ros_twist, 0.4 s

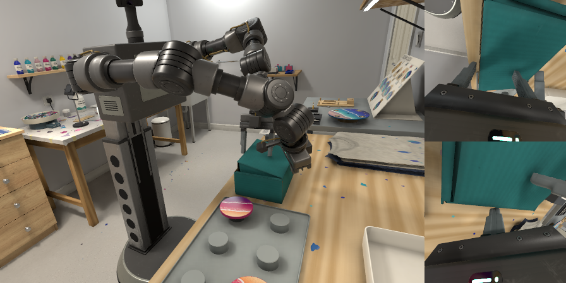R 686 -76 75, -5 49 -87, -58 70 43, 0. L 559 -60 109, 4 -34 -94, 100 2 3, 80. Base. Camera 816 -762 449, -48 80 -37, 87 49 -8

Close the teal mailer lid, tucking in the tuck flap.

right_twist: {linear: {x: 0.000, y: 0.000, z: 0.000}, angular: {x: 0.00, y: 0.00, z: 0.00}}
right_gripper: {position: 0.004}
left_twist: {linear: {x: -0.008, y: -0.001, z: -0.023}, angular: {x: 0.01, y: 0.08, z: -0.02}}
left_gripper: {position: 0.079}
cmd_vel: {linear: {x: 0.000, y: 0.000}, angular: {z: 0.000}}
